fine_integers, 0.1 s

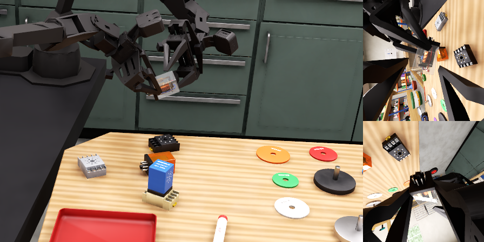R 377 62 144, 64 38 -67, -32 92 21, 34. L 407 88 152, -21 -91 -35, 28 29 -91, 53. Camera 470 -1081 640, -3 89 -45, 100 7 7
37684,6158,14356,-2825,23193,4193,3413,40708,8836,15175,-5580,-25200,17813,5300

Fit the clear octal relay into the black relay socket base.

37686,6158,14351,-2826,23194,4192,3010,40341,7729,14522,-5524,-25238,17735,5300
